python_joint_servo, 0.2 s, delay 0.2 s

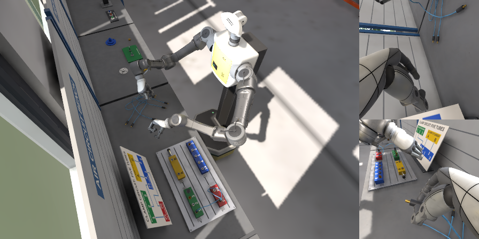R joints 44 24 -14 97 78 -93 9, 627 -68 232, -42 33 -84, 61 79 1, 0, tips 18 39 122, 19 62 123, 7 48 68, -11 47 60. L joints 60 64 -77 110 25 -33 6, 730 213 206, 67 22 -71, -31 95 1, 14, tips 16 -29 122, 18 -73 124, 7 -47 80, -11 -43 71. Torso joints 794. Base. Camera 853 883 1406, -23 -49 -84, -91 42 0
right.servo_j([0.769, 0.414, -0.249, 1.699, 1.353, -1.628, 0.157])
right.gripper.move(0.000)
right.move_thumb(0.018, 0.039, 0.122)
right.move_index(0.019, 0.062, 0.123)
right.move_middle(0.007, 0.048, 0.068)
right.move_ring(-0.011, 0.047, 0.060)
left.servo_j([1.052, 1.116, -1.347, 1.921, 0.432, -0.576, 0.109])
left.gripper.move(0.014)
left.move_thumb(0.016, -0.029, 0.122)
left.move_index(0.018, -0.073, 0.124)
left.move_middle(0.007, -0.047, 0.080)
left.move_ring(-0.011, -0.043, 0.071)
torso.move(0.794)
base.move(0.000, 0.000, 0.000)

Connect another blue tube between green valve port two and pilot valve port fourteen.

right.servo_j([0.919, 0.427, -0.217, 1.762, 1.401, -1.692, 0.385])
right.move_thumb(0.021, 0.066, 0.109)
right.move_index(0.024, 0.038, 0.108)
right.move_ring(-0.011, 0.046, 0.060)
left.servo_j([1.433, 1.122, -1.877, 1.814, 0.839, 0.025, -0.325])
left.move_thumb(0.016, -0.030, 0.122)
left.move_index(0.017, -0.072, 0.124)
left.move_middle(0.006, -0.047, 0.080)
left.move_ring(-0.011, -0.044, 0.071)
